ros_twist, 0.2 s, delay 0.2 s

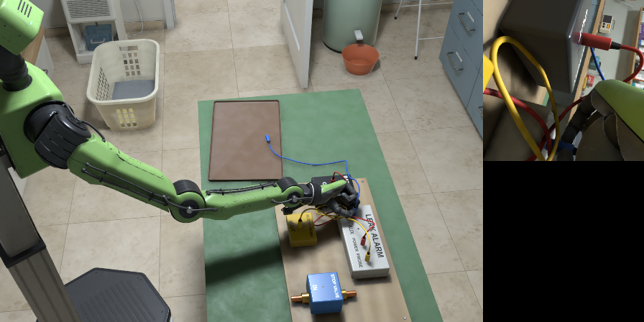R 702 -545 69, 36 -82 -44, 92 40 1, 0, tips 16 36 106, 18 56 109, 7 45 62, -10 43 56. Base. Camera -134 -1194 1336, 39 57 -72, 80 -59 -3

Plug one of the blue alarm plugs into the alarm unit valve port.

twist: {linear: {x: 0.002, y: 0.002, z: 0.001}, angular: {x: 0.00, y: -0.02, z: -0.02}}
gripper: {position: 0.000}
thumb: {thumb_x: 0.000, thumb_y: 0.000, thumb_z: 0.000}
index: {index_x: 0.000, index_y: 0.000, index_z: 0.000}
middle: {middle_x: 0.000, middle_y: 0.000, middle_z: 0.000}
ring: {ring_x: 0.000, ring_y: 0.000, ring_z: 0.000}
cmd_vel: {linear: {x: 0.000, y: 0.000}, angular: {z: 0.00}}
